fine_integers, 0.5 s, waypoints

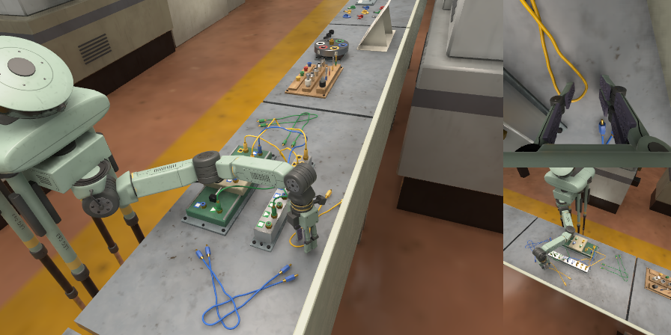R 865 169 26, 7 -4 -100, 85 -52 8, 43. Base. Camera 1082 -487 893, -39 67 -63, 90 43 -9
86535,16883,2603,26819,14962,666,4265,0,0,0

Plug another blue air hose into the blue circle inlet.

86507,16882,8861,26818,14958,677,4227,-4,3,0
